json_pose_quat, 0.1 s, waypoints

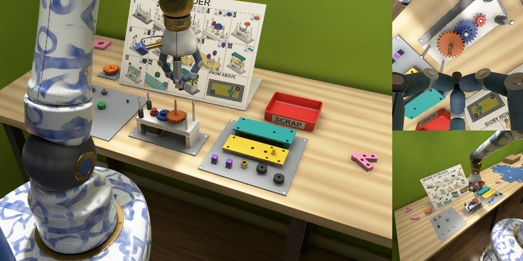R 476 -51 160, 2 0 -100, 97 25 2, 8, tips 0 -13 132, 10 5 132, -11 6 132. Base. Camera -343 -363 694, 75 25 -62, 31 -95 -1
{"arm": {"position": [0.476, -0.051, 0.160], "rotation": [0.006, 0.613, 0.790, 0.006], "gripper": 0.008, "thumb": [0.000, -0.013, 0.132], "index": [0.010, 0.005, 0.132], "middle": [-0.011, 0.006, 0.132]}, "base": [0.000, 0.000, 0.000]}

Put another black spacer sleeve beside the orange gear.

{"arm": {"position": [0.469, -0.082, 0.155], "rotation": [0.006, 0.614, 0.790, 0.003], "gripper": 0.000, "thumb": [0.000, -0.006, 0.127], "index": [0.001, -0.001, 0.125], "middle": [-0.002, 0.000, 0.125]}}
